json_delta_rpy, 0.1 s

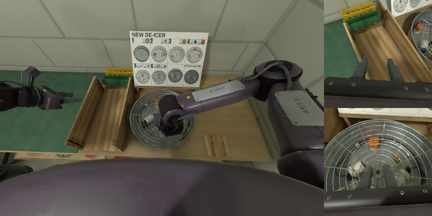R 414 4 140, 63 13 -77, 20 -98 0, 26. L 425 407 250, 55 -32 -77, -50 -87 0, 43. Base. Camera 123 7 686, 51 1 -86, 3 -100 0

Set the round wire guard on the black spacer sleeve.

{"right": {"position": {"x": 0.5, "y": 0.4, "z": 0.6}, "rotation": {"roll": -0.3, "pitch": 0.0, "yaw": 0.3}, "grip": 0.00}}
